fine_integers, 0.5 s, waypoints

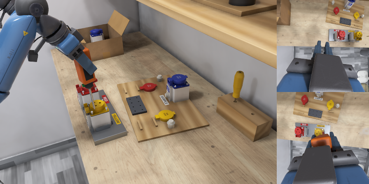R 578 -90 286, 47 12 -88, 25 -97 1, 46. L 482 279 307, 61 -8 -79, -14 -99 0, 15. Base. Camera 484 -787 614, 29 79 -54, 92 -38 -7
57819,-9028,28632,-29625,-3857,-7655,4621,48211,27874,30721,29234,-2043,10036,1493,0,0,0

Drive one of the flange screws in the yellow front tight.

57474,-6721,27432,-29615,-4239,-7233,3048,48185,27861,30858,29232,-2040,9992,1493,3,-3,-1
